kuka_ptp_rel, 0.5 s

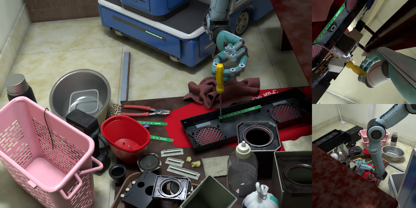R joints -82 90 33 71 33 -102 -84, 497 528 224, 97 23 2, -23 97 -2, 17, tips 18 38 148, 29 73 149, 8 73 149, -12 51 66, -26 49 61. Camera 1322 1165 1002, -50 -58 -65, -70 71 -10

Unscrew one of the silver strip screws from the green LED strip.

PTP_REL {A1 20.56, A2 0.00, A3 1.16, A4 1.04, A5 -48.93, A6 -1.99, A7 -13.70}
GRIP(2.2)
